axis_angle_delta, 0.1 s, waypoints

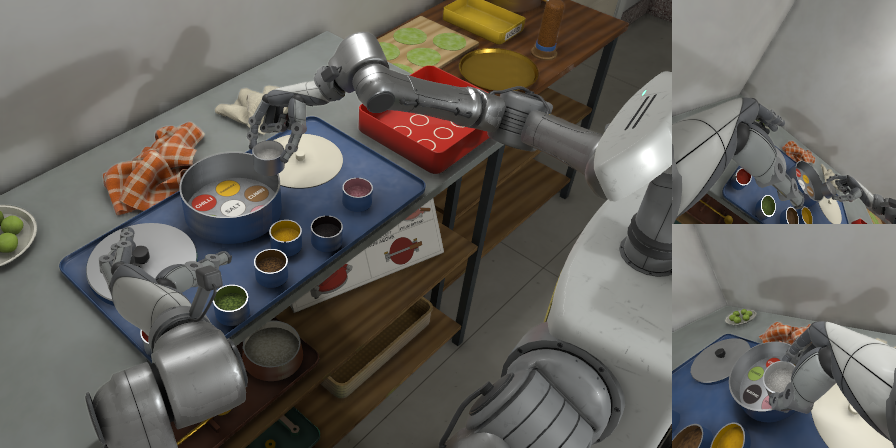R 720 -103 141, -2 63 -78, 100 3 0, 34, tips 13 16 134, 17 84 136, 7 49 67, -11 47 60. L 536 294 325, 39 -87 -30, -91 -41 2, 104, tips 9 10 133, 25 -112 135, 6 -113 135, -11 -113 131. Base. Camera 27 688 966, 41 -59 -70, -82 -57 1

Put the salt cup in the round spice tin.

right position: 4.4 4.9 -0.5; rotation: 0.00 -0.32 -0.95 1.3; gripper: 1.9; thumb: 0.1 1.7 -0.3; index: 0.1 -1.8 -0.3; middle: 0.0 -0.1 0.1; ring: 0.0 0.0 0.0
left position: 0.0 0.1 0.0; rotation: -0.14 -0.76 -0.63 0.1
base: 0.0 0.0 0.0
